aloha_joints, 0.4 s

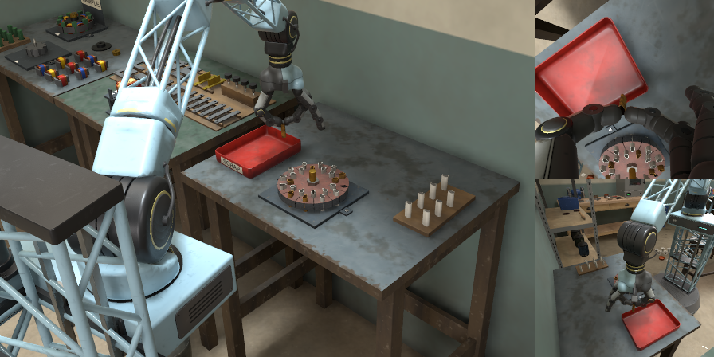R joints -22 55 -8 73 8 52 58, 844 249 922, 0 0 -100, 71 -71 0, 3, tips 0 -17 159, 30 95 176, 0 10 161, -30 96 176. Torso joints 559. Camera -485 -715 1814, 66 52 -54, 58 -81 -7
[-0.387, 0.967, -0.140, 1.274, 0.144, 0.913, 1.004, 0.02, 0.000, -0.017, 0.159, 0.030, 0.095, 0.176, 0.000, 0.010, 0.161, -0.030, 0.096, 0.176, 0.559]

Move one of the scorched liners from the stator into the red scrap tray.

[-0.394, 1.041, -0.140, 1.238, 0.164, 0.870, 1.047, 0.00, 0.000, 0.007, 0.141, 0.030, 0.095, 0.176, 0.000, -0.025, 0.130, -0.030, 0.095, 0.176, 0.559]
